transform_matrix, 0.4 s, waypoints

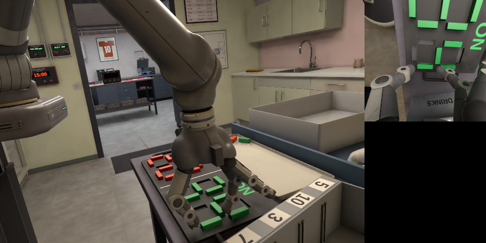R 509 -373 51, 3 1 -100, 99 16 3, 52, tips 0 -38 176, 30 125 157, 0 38 178, -30 122 159. Camera 398 -765 337, 19 95 -24, 97 -22 -11
matrix: -0.162 0.986 0.030 0.509 0.987 0.162 0.008 -0.373 0.003 0.031 -1.000 0.051; gripper: 0.052; thumb: 0.000 -0.038 0.176; index: 0.030 0.125 0.157; middle: 0.000 0.038 0.178; ring: -0.030 0.122 0.159

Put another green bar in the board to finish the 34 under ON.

matrix: -0.164 0.986 0.029 0.509 0.986 0.164 0.008 -0.373 0.003 0.030 -1.000 0.053; gripper: 0.045; thumb: 0.000 -0.036 0.176; middle: 0.000 0.033 0.178; ring: -0.030 0.125 0.157
